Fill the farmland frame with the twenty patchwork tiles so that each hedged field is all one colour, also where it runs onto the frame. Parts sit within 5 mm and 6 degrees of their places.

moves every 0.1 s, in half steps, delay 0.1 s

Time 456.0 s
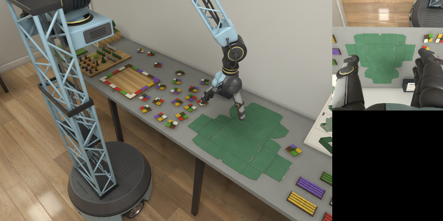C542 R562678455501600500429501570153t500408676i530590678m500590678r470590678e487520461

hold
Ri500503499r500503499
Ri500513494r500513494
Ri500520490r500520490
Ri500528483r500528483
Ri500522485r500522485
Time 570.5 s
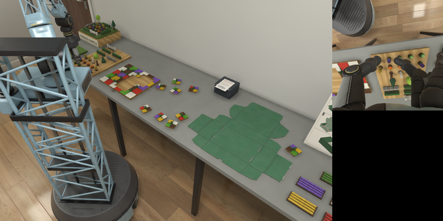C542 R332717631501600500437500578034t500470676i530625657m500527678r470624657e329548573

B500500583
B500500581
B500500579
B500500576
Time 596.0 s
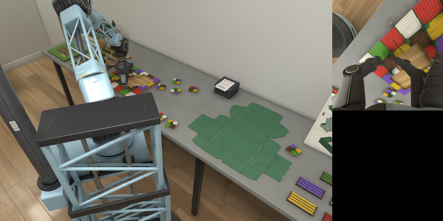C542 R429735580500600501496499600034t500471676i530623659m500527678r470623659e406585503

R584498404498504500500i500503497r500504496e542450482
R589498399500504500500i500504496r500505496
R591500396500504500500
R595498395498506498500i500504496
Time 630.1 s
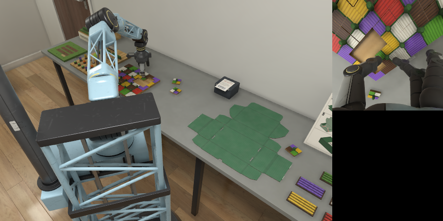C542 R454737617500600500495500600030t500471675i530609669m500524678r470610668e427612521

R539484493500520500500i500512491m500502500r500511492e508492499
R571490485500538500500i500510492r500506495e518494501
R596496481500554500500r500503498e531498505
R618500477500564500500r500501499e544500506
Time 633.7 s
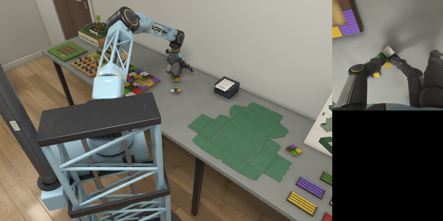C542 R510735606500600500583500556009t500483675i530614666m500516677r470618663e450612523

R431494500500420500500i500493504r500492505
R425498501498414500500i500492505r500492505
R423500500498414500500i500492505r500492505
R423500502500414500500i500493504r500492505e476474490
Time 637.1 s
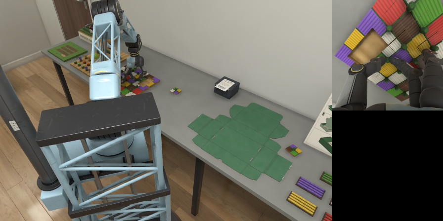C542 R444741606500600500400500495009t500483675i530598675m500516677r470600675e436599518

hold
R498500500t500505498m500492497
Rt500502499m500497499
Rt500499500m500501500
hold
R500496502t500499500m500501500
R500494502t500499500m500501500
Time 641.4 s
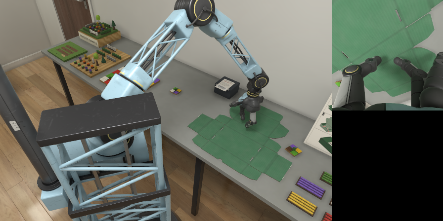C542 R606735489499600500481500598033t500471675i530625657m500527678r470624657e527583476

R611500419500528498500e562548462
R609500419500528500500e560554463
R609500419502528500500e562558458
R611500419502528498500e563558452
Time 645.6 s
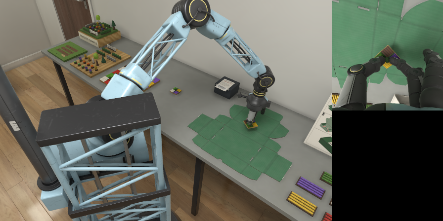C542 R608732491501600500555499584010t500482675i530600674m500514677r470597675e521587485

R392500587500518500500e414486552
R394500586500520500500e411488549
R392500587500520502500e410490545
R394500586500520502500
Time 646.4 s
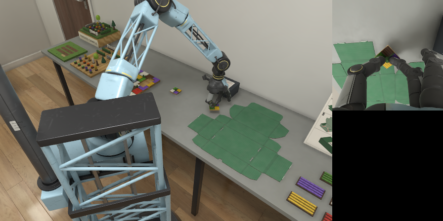C542 R563732527501600500576499565010t500482675i530596676m500514677r470595676e484582503

R394500586500520500500e406510529
R394500586500520500500
R394500586500520500500
R394500586500518500500
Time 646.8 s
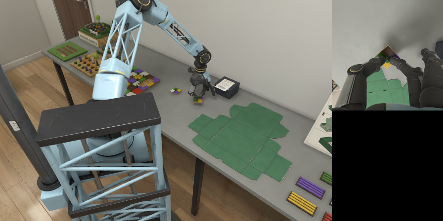C542 R544732542500600500584500554010t500482675i530596676m500514677r470595676e465584510

R392498587500518500500
R394500586500520502500e413526516
R394500586500520502500
R394502586500520500500
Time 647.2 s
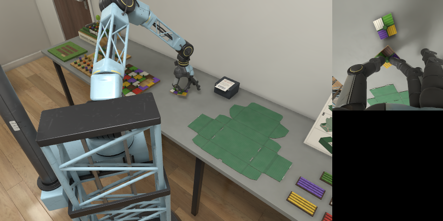C542 R519732563500600500592500540010t500482675i530596676m500514677r470595676e447588513

R394500586502520500500
R394500586502520500500
R394500586500520500500e430540507
R394500586500520500500e434546508
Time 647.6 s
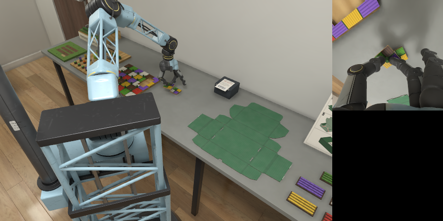C542 R496732580500600500597500526010t500482675i530596676m500514677r470595676e431594515

R395500584500518500500e442546506
R401502581502518500500e452544507
R410506575502518502500e461548507
R429514557502514502500e473542507
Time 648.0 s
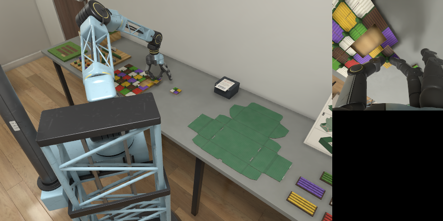C542 R475732598500600499599500512010t500482675i530596676m500514677r470595676e418604517

R454520537502508502500e487534508
R479518518e497518505
R493512505e500506502
R500504500500500500500e502502502
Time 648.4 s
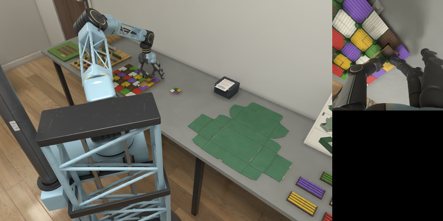C542 R464736607500600500600500505010t500482675i530596676m500514677r470595676e414612518

R500500500
hold
hold
hold
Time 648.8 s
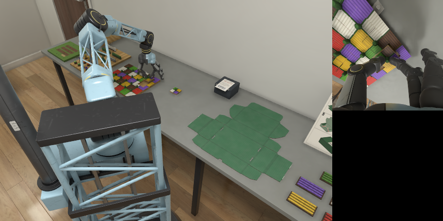C542 R463736607500600500600500505010t500482675i530596676m500514677r470595676e415612518

hold
R502504500
R504510499500502500500
R504514499
R502516500
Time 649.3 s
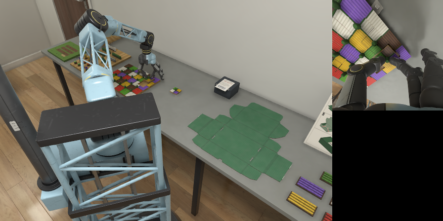C542 R464738607500600500600500504010t500482675i530596676m500514677r470595676e415613518

R500516500
R502514500
R502510502
R505504503
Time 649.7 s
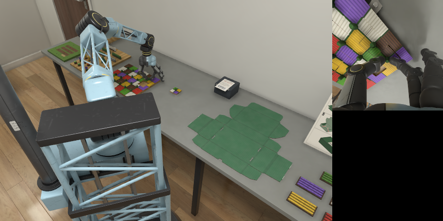C542 R464741607500600500600500504010t500482675i530596676m500514677r470595676e415615519

hold
R502502502
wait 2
R502500500t500503499m500495499
Rt500499500m500499500
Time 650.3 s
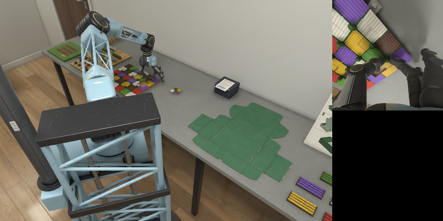C542 R464741607500600500600500504009t500482675i530596676m500514677r470595676e416615519

R500498500m500501500
Rt500499500
R500496500t500499500m500501500
R500494500m500501500
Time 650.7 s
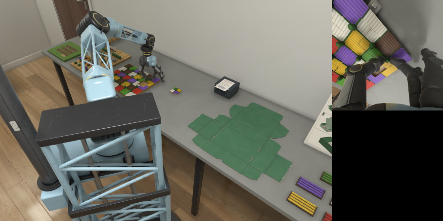C542 R465741607500600500600500504013t500480675i530596676m500516678r470595676e416615519

R500486500t500495500i500502499m500505500r500502499
R500482500t500491500i500515492m500510500r500515491
R502482500i500520488m500510500r500518489
R504486497i500520486r500519488
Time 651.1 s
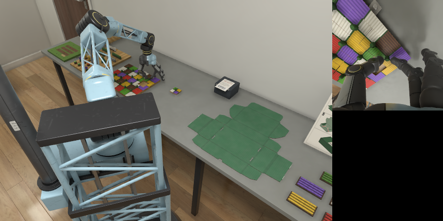C542 R465739607500600500600500504018t500477675i530597676m500518678r470596676e416614519

R513486492i500512491r500516489
R525484483i500510492m500502500r500512491
R551486468
R575494454500498500500r500504497
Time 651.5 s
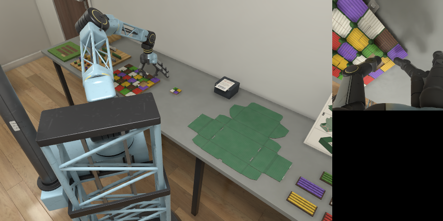C542 R467736606500600500600500504033t500471675i530620661m500527678r470621660e417611518

R593500441i500502498e536472500
R602500435500498500500e540472499
R605498430500498500500e549474501
R606498432
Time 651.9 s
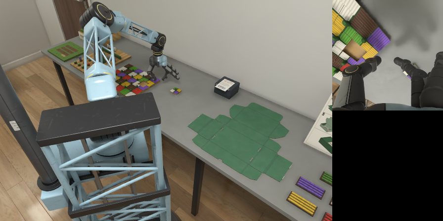C542 R485735595500600500600500506034t500471675i530624657m500528678r470625657e424605518

R598498438500498500500
R585502444
R562500460
R540502474
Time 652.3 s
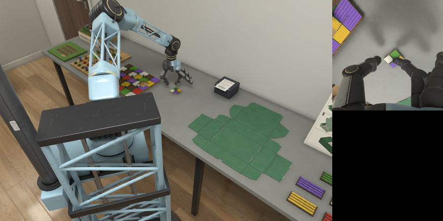C542 R505735582500600501600500507034t500471675i530624657m500528678r470625657e436599518

R518502489
hold
R500500498
hold
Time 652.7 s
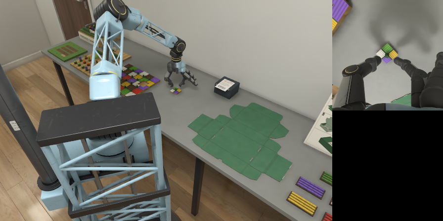C542 R511735578500600501600500507034t500471675i530624657m500528678r470625657e439598518

hold
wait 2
R500510500t500502500m500497500
R498520500t500504500m500496500
R498530498m500496500
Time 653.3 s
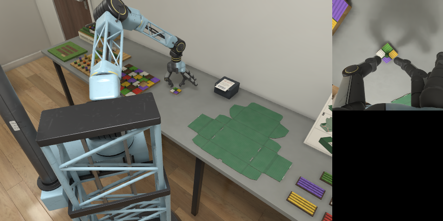C542 R511735578500600500600500507034t500471675i530624657m500528678r470625657e439599518

R498530498t500504500m500496500
R500524498500502500500t500504500m500496500e495520507
R500516500m500496500e493518505
R498510500t500504500m500496500e496510503
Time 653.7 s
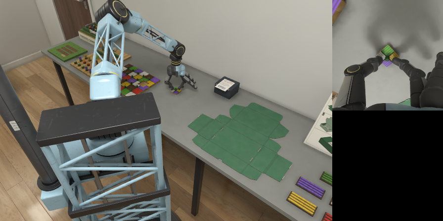C542 R511742578500600500600500506024t500475675i530624657m500522678r470625657e440603519

Rt500504500m500496500e500500500
Rm500496500
Rt500504500m500496500
R500498500m500496500
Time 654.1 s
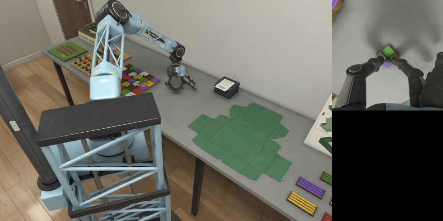C542 R510743578500600500600500506015t500480675i530624657m500517678r470625657e439604520

R500496500t500504500m500501500
R500488500t500499500m500499499
R496478501t500502499i500498502m500494498r500499501
R485460505t500504498i500493506m500489496r500495504
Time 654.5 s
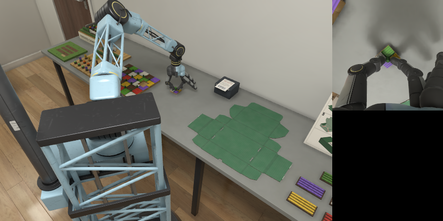C542 R510741578500600500600500506013t500481676i530624657m500517678r470625657e439603520

R466450512t500506498i500493506m500488496r500492507
R435458524t500506498i500492506r500493506
R408476531498500498500t500507498i500492506r500492506
R389492538i500492506r500491506e425506489
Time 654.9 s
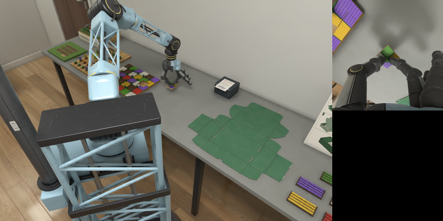C542 R501733581500600500600500506010t500481675i530616664m500514677r470618663e434597517

R379498540i500492505r500493505e423512490
R375500541i500492505r500492505e425514489
R376502543i500492505r500492505e431514488
R383504541i500492505e439518489
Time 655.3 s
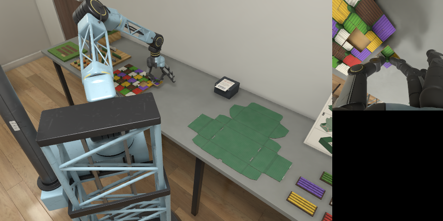C542 R476732590501600500600499506009t500482675i530607670m500514677r470607670e418599514

R397508535500502502500i500492504r500494503e450520491
R423514526
R450520517i500496502r500496502
R477518508i500496501r500496502
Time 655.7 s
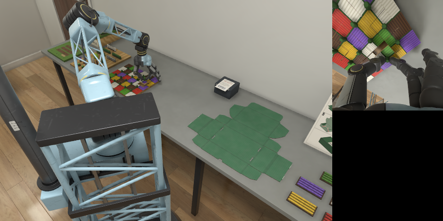C542 R457734596500600499600500505009t500482675i530598675m500514677r470600674e407603513

R492508503
R500502500
hold
hold
Rr500498500
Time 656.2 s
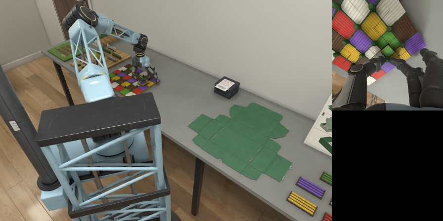C542 R455736597500600500600500505009t500482675i530594676m500514677r470596676e406605513

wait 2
R500504500
R502510500500498500500
R502516498
R500518498
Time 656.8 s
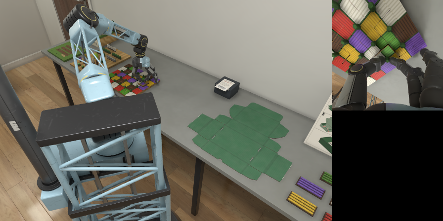C542 R455738597500600500600500506009t500482675i530594676m500514677r470595676e406606513

R500516498
R500514500
R500510500
hold
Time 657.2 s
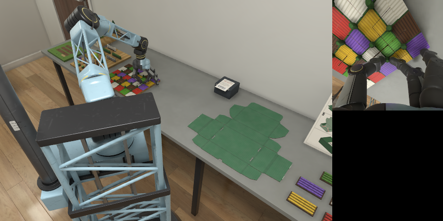C542 R455741597500600500600500506009t500482675i530594676m500514677r470595676e407607514

R498502500
hold
R500502500
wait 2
Rt500503499m500495499
R500500500t500501500m500499500
Rt500499500m500501500
Rt500499500
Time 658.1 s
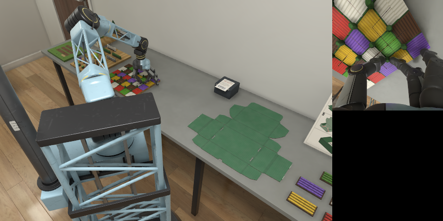C542 R455741597500600500600500506012t500481676i530594676m500516678r470595676e407608514

R500498500t500499500m500501500
R500494500t500498500i500502499m500502500r500502499
R500486500t500494500i500506498m500506500r500505498
R500480500t500490500i500518491m500509500r500515492
R498478500t500489500i500520489m500511500r500517490
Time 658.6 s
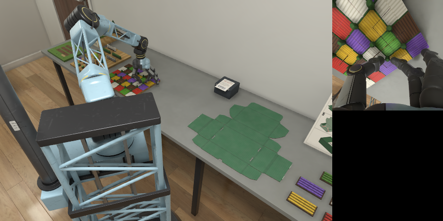C542 R455739597500600500600500506019t500478676i530598674m500520678r470598674e407607514

R496472503t500488500i500518488m500512500r500516490
R484448515t500488500i500513490m500512500r500513491e488482488
R469420532t500488500i500509492m500512500r500510493e483478485
R445402555i500506495r500508494e481484485
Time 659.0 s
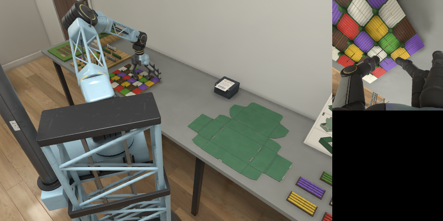C542 R453731599500600500600500506046t500464676i530620661m500534678r470618663e406603512

R428398572m500505500r500505496
R424396577
R431396569r500501499
R452394547
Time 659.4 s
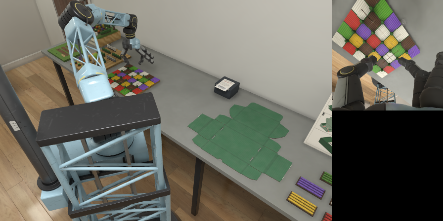C542 R440712611500600500600500506059t500458676i530624657m500540678r470624658e403601510

R472398527502500500500
R490412512e502474489
R498434502
R500466502
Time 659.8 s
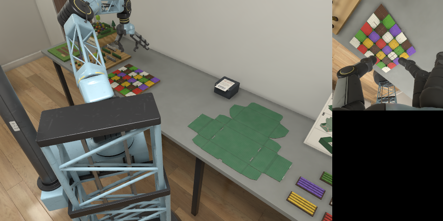C542 R433690618501600501600499506059t500458676i530624657m500540678r470625657e404597509

hold
hold
hold
hold
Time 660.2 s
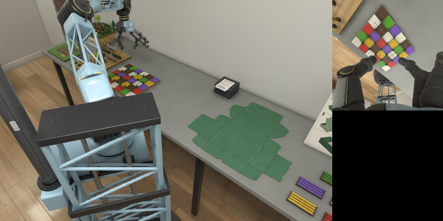C542 R433687618500600500600500506059t500458676i530624657m500540678r470625657e405595508

hold
hold
hold
hold
